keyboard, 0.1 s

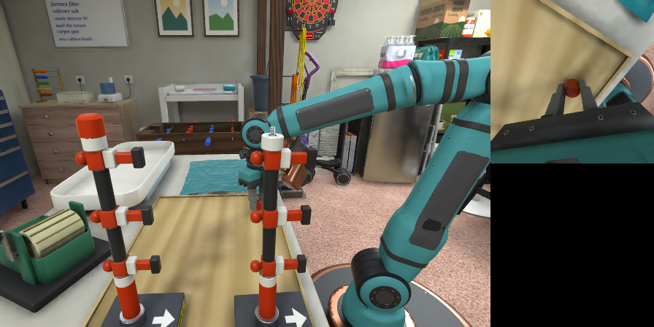R 35 386 686, 0 100 0, 74 0 68, 27. Camera 417, 0 35 94, 100 1 0

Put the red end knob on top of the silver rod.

> d1 r15 s15 q3 x7
